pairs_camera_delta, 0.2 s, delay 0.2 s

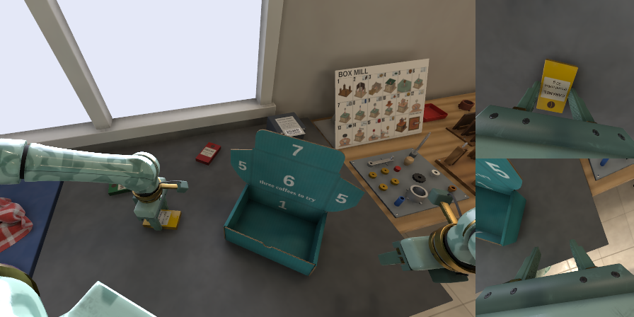R 332 202 471, -1 48 88, 100 -7 6, 57. L -226 172 681, -1 69 73, -9 72 -69, 54. Base. Head 25 46. Camera 630, 0 -70 -72

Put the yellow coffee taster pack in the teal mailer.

R: position x=+0 y=+0 z=+0 | L: position x=+1 y=-21 z=-22 grip=-2 | base forward=+0 left=+0 turn_left=+0.0
